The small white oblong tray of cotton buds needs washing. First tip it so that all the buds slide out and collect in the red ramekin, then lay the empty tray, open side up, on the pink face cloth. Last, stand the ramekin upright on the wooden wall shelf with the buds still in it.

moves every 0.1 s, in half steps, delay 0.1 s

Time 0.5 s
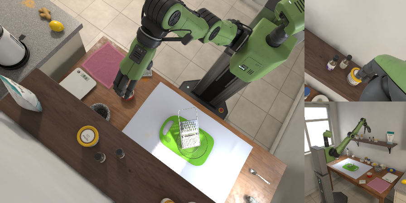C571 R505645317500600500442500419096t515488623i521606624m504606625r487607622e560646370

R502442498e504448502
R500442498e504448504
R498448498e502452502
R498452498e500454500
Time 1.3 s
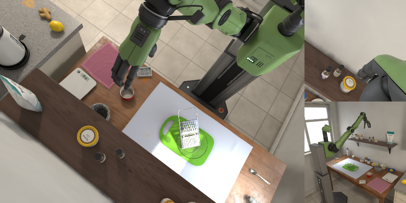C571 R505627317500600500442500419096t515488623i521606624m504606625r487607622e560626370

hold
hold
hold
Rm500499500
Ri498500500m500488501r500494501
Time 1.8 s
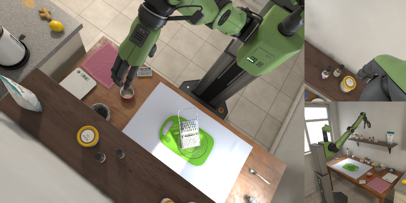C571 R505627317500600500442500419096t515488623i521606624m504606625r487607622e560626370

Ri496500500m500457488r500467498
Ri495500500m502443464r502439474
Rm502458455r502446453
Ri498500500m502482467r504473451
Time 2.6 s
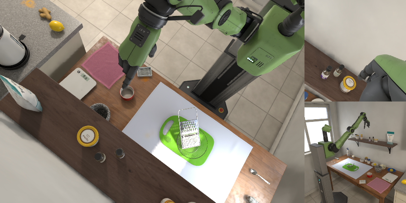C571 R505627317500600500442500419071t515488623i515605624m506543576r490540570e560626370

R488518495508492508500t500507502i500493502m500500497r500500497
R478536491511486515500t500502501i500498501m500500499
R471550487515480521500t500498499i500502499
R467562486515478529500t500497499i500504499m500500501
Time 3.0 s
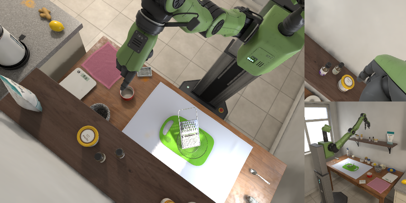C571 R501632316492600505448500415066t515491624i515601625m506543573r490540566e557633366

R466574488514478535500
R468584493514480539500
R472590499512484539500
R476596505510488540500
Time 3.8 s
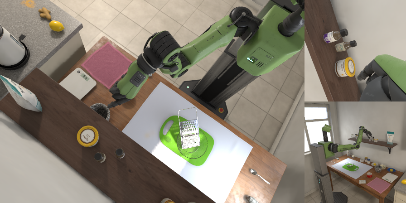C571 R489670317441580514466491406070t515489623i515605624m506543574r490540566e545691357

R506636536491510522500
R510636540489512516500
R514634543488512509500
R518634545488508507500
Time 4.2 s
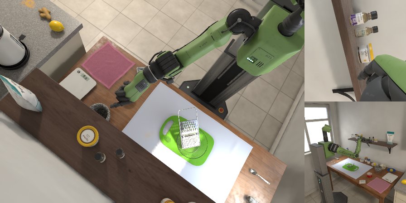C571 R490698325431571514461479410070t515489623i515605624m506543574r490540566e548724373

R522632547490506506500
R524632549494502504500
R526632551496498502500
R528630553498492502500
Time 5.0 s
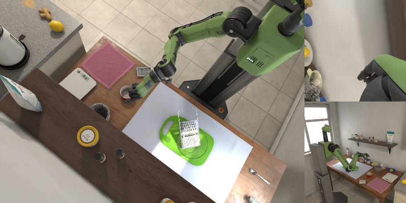C571 R500751347426567504470473408070t515489623i515605624m506543574r490540566e563747430

R539616568520460503500
R539610572522456503500
R541602574524452501500
R541594578522450501500
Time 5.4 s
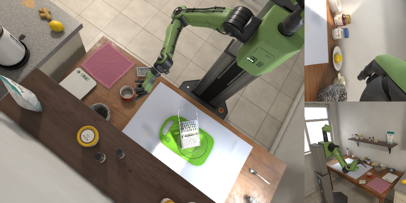C571 R508774360425566492499487401070t515489623i515605624m506543574r490540566e565735455

R538586580522446501500
R538578584518446503500
R540572590512448503500
R544564596508452500500
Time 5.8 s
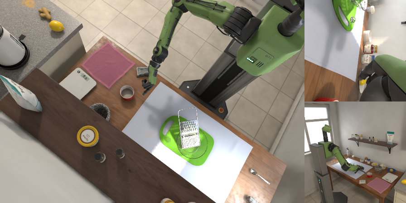C571 R516792377430566474536501407070t515489623i515605624m506543574r490540566e563719466

R545558602502456502500
R545548602496462502500
R542540596492474504500
R536530584490482504500
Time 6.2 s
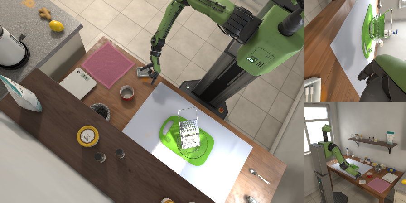C571 R525804397439565454562502421070t515489623i515605624m506543574r490540566e566714471

R531522567492488504500
R524514551494494504500
R513508527
hold
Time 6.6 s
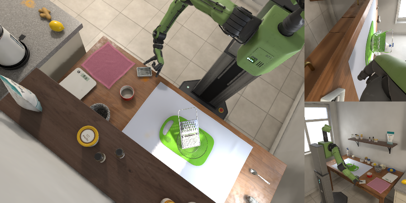C571 R531808410441560446567500426070t515489623i515605624m506543574r490540566e572716475

R500500498500500500500
hold
R498500498502500498500
R486498497506504494500
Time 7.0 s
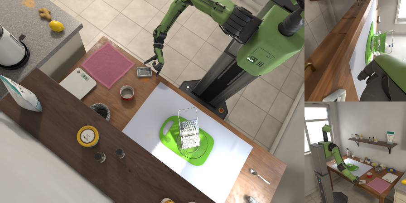C571 R531808410441560446567500426070t515489623i515605624m506543574r490540566e573716475

R476498497511508488500
R476506495513518483500
R482518495511528482500
R488524495505532486500
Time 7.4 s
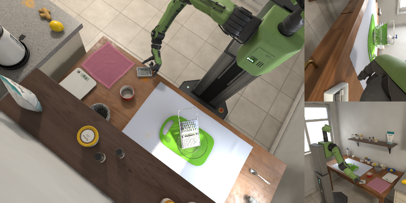C571 R527809410442569457560500420070t515489623i515605624m506543574r490540566e570714474

R492526496500528494500
R494524498498516506500
R496520498497506512500
hold
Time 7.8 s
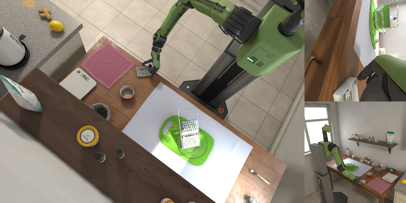C571 R525815410437570466546499411070t515489623i515605624m506543574r490540566e574720474

R500504498500500504500
R500500500
hold
Rt500508501i500495501
hold
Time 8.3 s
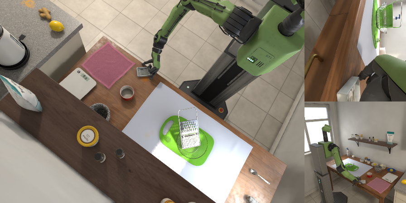C571 R525815410435568466546500411070t515489623i515605624m506543574r490540566e577722473

Rt500507501i500494501
Rt500505500i500494500
Rt500504500i500494500
Rt500504500i500495500
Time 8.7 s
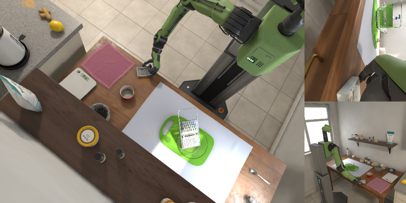C571 R525815410435568466546500411056t515498625i515596626m506543574r490540566e577722473

Rt500504500i500495500
Rt500504500i500495500
Rt500504500i500495500
Rt500504500i500495500
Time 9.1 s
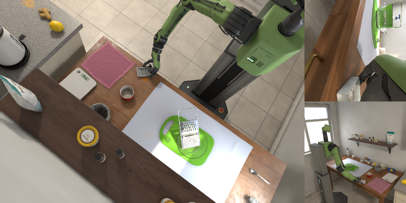C571 R525815410435568466546500411047t515504625i516589625m506543574r490540566e577722473

Rt500504500i500495500
Rt499500500i499500500
Rt500508500i500492500m500500499r500500499
Rt501517499i501483499m500500497r500500497
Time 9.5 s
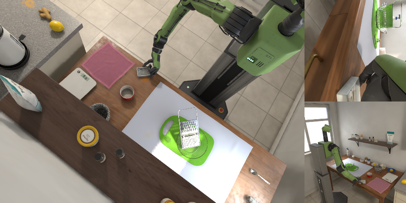C571 R525815410435568466546500411044t515506625i515586625m506543574r490540566e577722473

Rt501524498i502476497
Rm500500497r500500497
Rt501526497i502477497m501500497r500500497
Rm501500497
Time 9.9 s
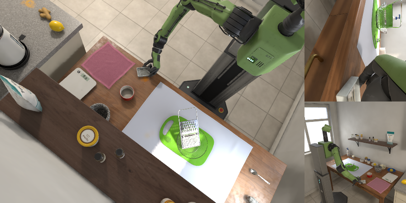C571 R525815410435568466546500411040t515508625i515583625m506543570r490540562e577722473

Rm500500497r500501497
R500496500500498500500t502525497m500500497
R498484498500492498500m500500497r500501497
R494468494500484494500
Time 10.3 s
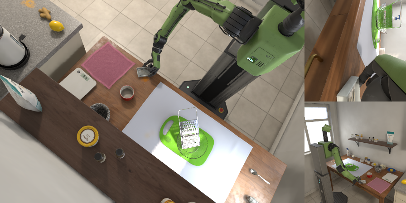C571 R525815410436568466547500412040t515508625i516583625m506543566r490541559e576722473

R483452479503482488500m500501497r500501498
R474446461503486484500
R463452440503506480500
R457462430503526480500t502525497m500501499r500501499
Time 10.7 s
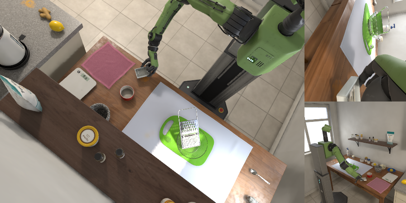C571 R521805404446574461555497417040t515508625i516583625m507544563r490542557e565712472

R463474434503538482500
R470484449503544486500
R478490459501548488500
R482490463500548490500
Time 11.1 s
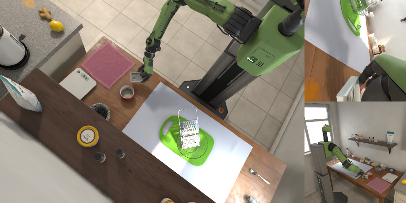C571 R514801392447582478529493405041t515508625i516583625m507545563r490543556e559710468

R485490467498548492500
R487490469498548494500
R489488471496548496500
R491486472496548496500
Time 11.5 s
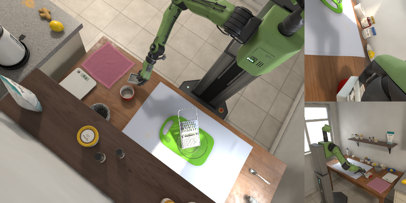C571 R511799387447585496494491401041t515508625i516583625m507545563r490543556e562716467

R493484470494548496500
R493482468492548496500
R492482466490546494500
R492482462486546491500
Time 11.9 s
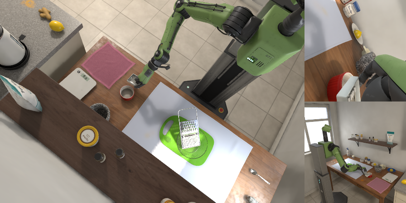C571 R510795381452587510460488409041t515508625i516583625m507545563r490543556e567727463

R492484460482544489500
R490484460482540489500
R490488463482534489500
R491490468484528491500
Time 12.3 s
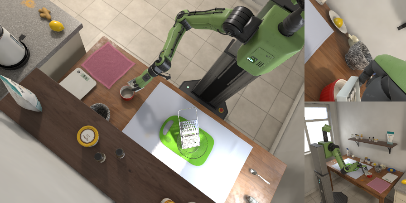C571 R508792373463592512433483428041t515508625i516583625m507545563r490543556e571740454

R493494474486522491500
R495494480490516494500
R496496490494508498500t503525497
hold
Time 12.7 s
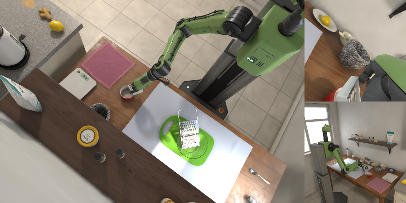C571 R508791367470595509422481440041t515508625i516583625m507545563r490543556e573746446

hold
hold
R498498496496510496500
R494494492492522492500
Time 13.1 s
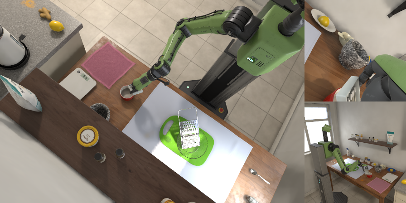C571 R507791368470595509422481441041t516508625i516583625m507545563r490543556e572746446

R488492489487532487500
R486492489483540487500
R484490489479546485500
R483490487475552485500
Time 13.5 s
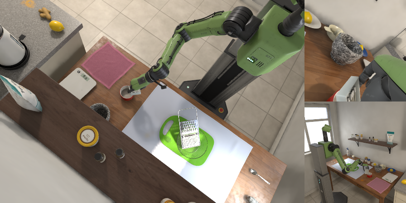C571 R505790365481598504408483464041t516508625i516583625m507545563r490543556e571749440

R482490489473556485500
R482490489471556487500
R482490491470556489500
R484492493468554491500
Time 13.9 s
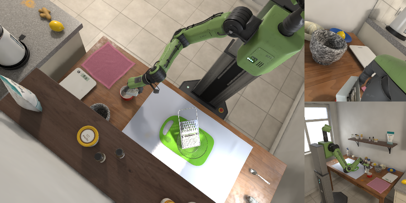C571 R502788362490599489401491505041t516508625i516583625m507545563r490543556e569751432

R482494497466554494500
R480498499466554496500
R478500503464552498500
R478504507464552500500
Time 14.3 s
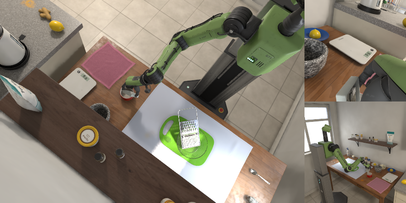C571 R498787361487594470410502544041t516508625i516583625m507545563r490543556e568751427

R477504511468554499500
R477502511472558495500
R481502511474558495500
R485502513476558497500
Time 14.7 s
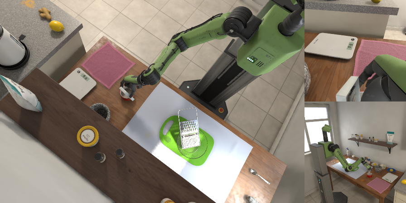C571 R493788362474586457434517574041t516508625i516583625m507545563r490543556e566751425

R489502518478556497500
R491502518480552499500
R493504518480548503500
R497504516478546505500
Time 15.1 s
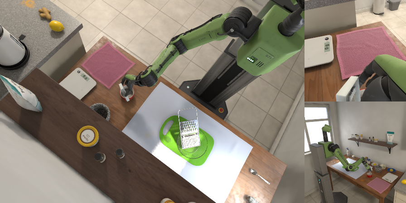C571 R490789365458580457467531589041t516508625i516583625m507545563r490543556e565751421

R501506518476540509500
R505508518475530515500
R507508518473514519500
R507510514473500521500
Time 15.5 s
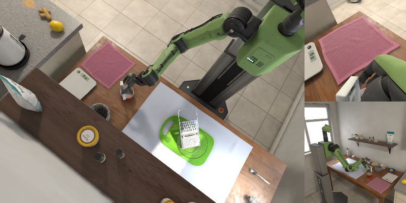C571 R490790369441568456487546588041t516508625i516583625m507545563r490543556e566751423

R508508510479484521500
R506506506485472519500
R504504504489468518500
R504504504491466516500
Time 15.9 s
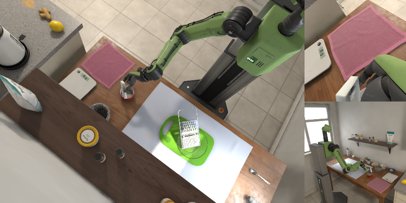C571 R491791371439552440469554578041t516508625i515583625m507545563r490543556e570749436

R502504502493466516500
R502504502493466514500
R500502502493466514500
R500502504493464514500
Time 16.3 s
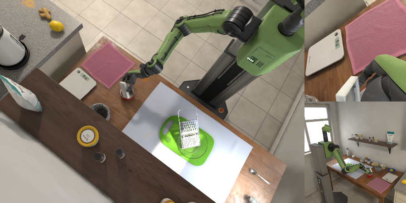C571 R491791370451542424446554564041t516508625i515583625m507545563r490543556e571744447

R500502502493466512500
R500502502493466512500t501525497i502476497
R500502502493468512500
R500502504493468512500
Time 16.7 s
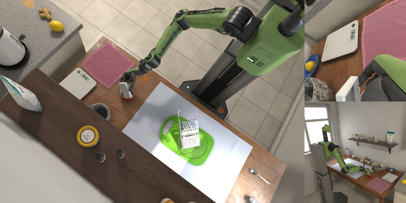C571 R492791370468534412427550546041t515508625i516583625m507545563r490543556e569739454

R498502504491470514500
R498502502489472514500
R500504502491478512500
R500502502492484510500
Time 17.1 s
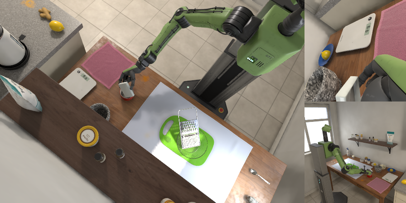C571 R492792371485526405415545526040t515508625i516583626m507545563r490543556e569737455

R500500500
R500500498498498502500
hold
R500500500
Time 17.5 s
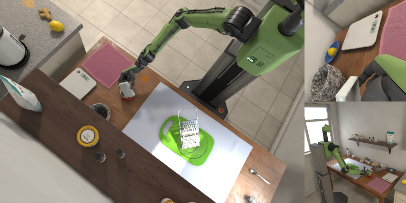C571 R492792371489523403412543520040t515508625i516583626m507545563r490543556e569737455

R500498500502498502500
R500492500508492508500
R498484500515486517500
R496478502523480527500
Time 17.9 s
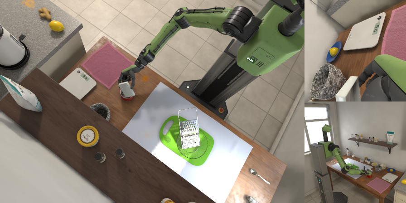C571 R492791371491526404410538519040t515508625i516583626m507545563r490543556e568737455

R492476504529474533500t503525497i501476496
R490476506536470540500
R488476509542468544500
R483480513546468546500
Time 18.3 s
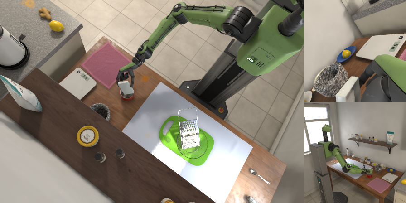C571 R491787372500547412401511506041t515508625i514583625m507545563r490543556e564731457

R481484517546468546500
R481490519548470546500
R481496523550472546500
R479500525550472546500
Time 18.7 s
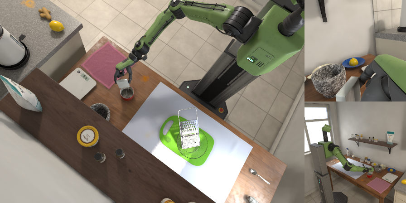C571 R487785377497574432404479482041t515508625i514583625m507545563r490543556e559723459

R479502529552472544500
R477504531552474544500
R478506533554474542500
R476510535554474542500
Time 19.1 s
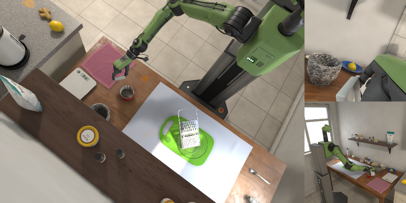C571 R481787384480590461420462453041t516508625i514583625m507545563r490543556e556718459

R478512537554474540500
R476514541556476539500
R476516543556478537500
R474520547557480535500
